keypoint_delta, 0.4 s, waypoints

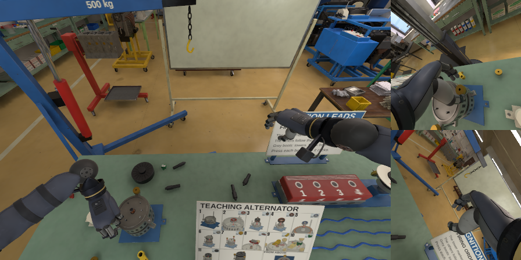R 285 400 380, 5 92 40, -54 -31 78, 39, tips 15 20 124, 24 74 126, 6 74 126, -10 40 66, -21 39 60. L -297 622 142, 0 100 0, -52 0 86, 47, tips 15 -12 125, 23 -74 125, 7 -74 125, -10 -41 64, -22 -40 58. Base. Camera 1603, 0 72 69, 100 0 0

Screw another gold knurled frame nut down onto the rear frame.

R502500499495499505499502497t500501500i500500500m500501500r500500500l500500500 L510500496509501487494500513t500487499i500500500m500500500r500501501l501501502 B500500500
